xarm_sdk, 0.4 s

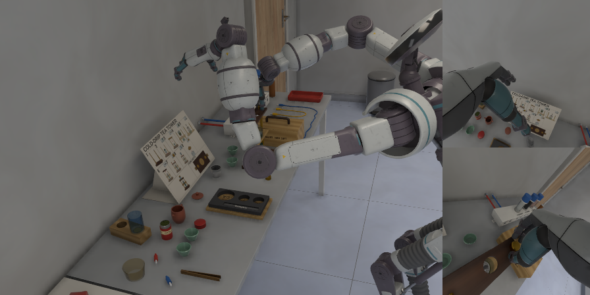R 853 51 275, -1 -1 -100, 83 -56 -1, 36, tips 23 32 153, 34 88 155, 9 87 154. L 755 506 603, 54 -34 -77, -53 -85 0, 119, tips 21 14 152, 30 -130 154, 6 -130 154. Base. Camera -614 1602 1189, 67 -58 -47, -68 -72 -8
right.set_servo_cartesian([853.2, 50.5, 275.1, -179.7, 0.8, 55.9])
right.set_gripper_position(254)
right.move_thumb(23.0, 31.6, 152.9)
right.move_index(33.6, 88.4, 155.0)
right.move_middle(9.1, 86.8, 154.1)
left.set_servo_cartesian([754.6, 506.3, 603.0, 179.9, -39.5, -31.7])
left.set_gripper_position(850)
left.move_thumb(21.4, 13.5, 151.9)
left.move_index(29.9, -129.6, 153.6)
left.move_middle(5.8, -130.1, 154.5)
base.move(0.0, 0.0, 0.0)

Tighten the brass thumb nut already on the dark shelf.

right.set_servo_cartesian([851.9, 50.9, 268.0, -179.6, 0.4, 65.5])
right.set_gripper_position(116)
right.move_thumb(22.5, 39.7, 151.4)
right.move_index(33.5, 79.1, 153.5)
right.move_middle(9.2, 85.2, 153.4)
left.set_servo_cartesian([755.1, 506.3, 602.8, 179.9, -39.4, -31.7])
base.move(0.0, -0.1, 0.0)
